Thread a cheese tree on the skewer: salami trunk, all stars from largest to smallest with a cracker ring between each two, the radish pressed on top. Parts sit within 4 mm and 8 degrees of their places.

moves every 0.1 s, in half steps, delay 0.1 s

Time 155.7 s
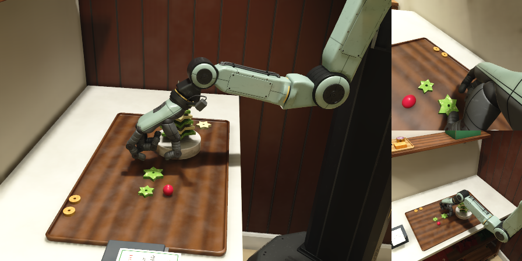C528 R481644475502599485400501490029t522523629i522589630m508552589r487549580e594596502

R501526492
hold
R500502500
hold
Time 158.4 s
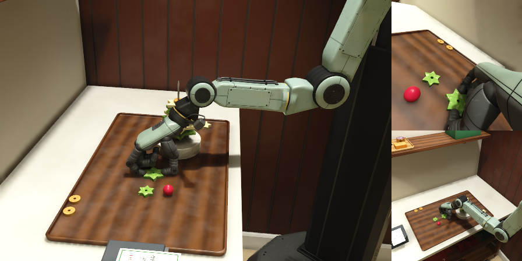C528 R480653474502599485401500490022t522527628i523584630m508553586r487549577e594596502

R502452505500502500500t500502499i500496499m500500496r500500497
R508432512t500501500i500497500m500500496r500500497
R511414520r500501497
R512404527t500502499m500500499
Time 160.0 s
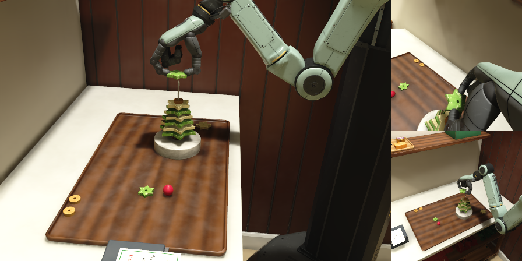C528 R494594510501599484400499492022t523528629i523584630m508553577r487551568e588594512

R503502508
Rt500501499i501498500m500500502r500500502
Ri500498499m500500503r500499503
Rm500499504r500499503
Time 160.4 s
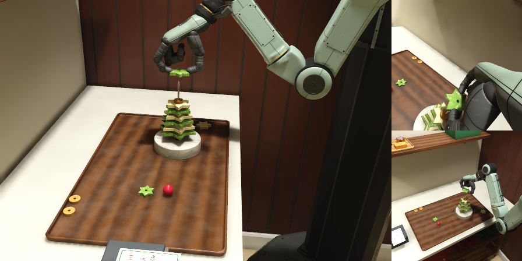C528 R495595511501599485400500491022t523528629i523584630m508553577r487551569e588594512

R500500500r500499502
R500504500502500501500
R498510499504500500500
R498514499
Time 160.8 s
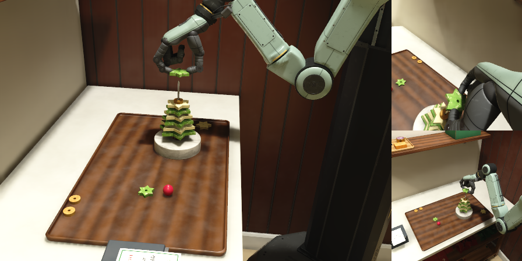C528 R495595512501599485400500492021t523528629i523584630m508552581r487550572e588594512

R499514502502500501500
R499518502
R500520500
R501522498
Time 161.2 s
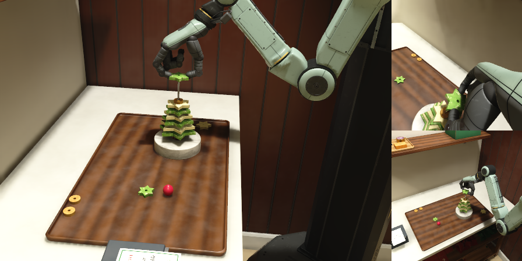C528 R495598512501599487400500491021t523528629i523584630m508552581r487550572e590595511

R501524498
R500530500
R500534500
R502540501
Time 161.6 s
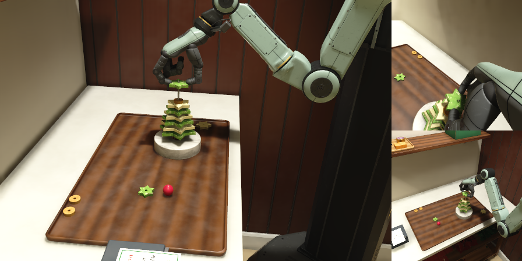C528 R495604511501599487400500491021t523528629i523584630m508552581r487550572e593596511

R502542501
R500532500
R500520500
R500510500
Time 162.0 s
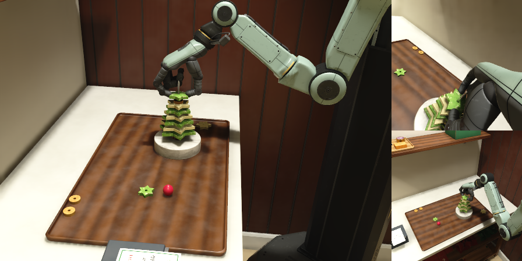C528 R495613512501599487400500491021t523528629i523584630m508552581r487550572e598597510

hold
hold
Ri500498500m500500501r500500501
R500496500i500499500
R500492500t500499500i500501500m500500499r500500499
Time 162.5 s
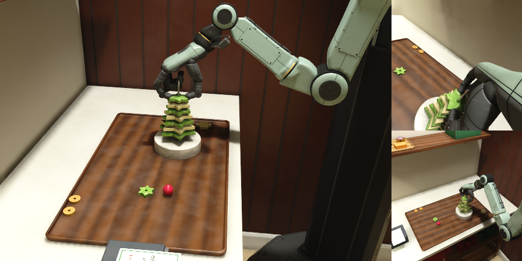C528 R495614512501599487400500491021t523528629i523584630m508552581r487550572e598597510

R500484500m500500499r500500499
R500472500t500498500i500501500
R497462497i500501500
R488450486501500498500t500497500i500503500m500500502r500500501
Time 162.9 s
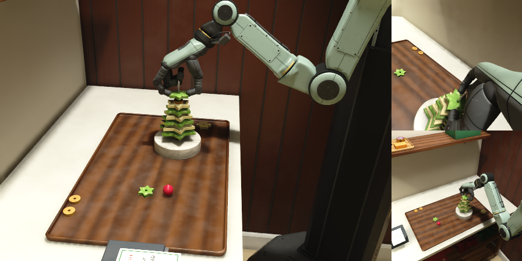C528 R495610512501599487400500491023t523526629i522585630m508552581r487550572e597596510

R476448470504498495500t498494505i498507504m500500505r500499504
R464468443507492494500t495491510i497509509m500500506r500499506
R454494419506488496500t496490515i498507513m500500506r500499506
R450518413503488497500t499492514i499506514
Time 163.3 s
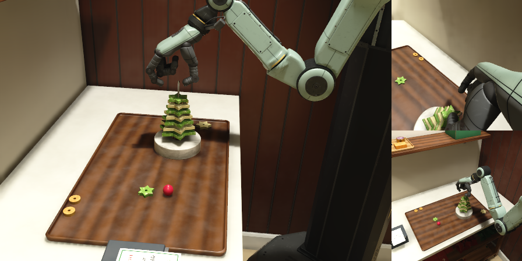C528 R490601505503599490401502489033t520520634i521593635m508552585r487549575e587594509

R449534417503492497500t503496509
R448546423503494499500t502499504i500504505m500500501r500500501
R446552429501494498500t501500501
R446556433t500499500
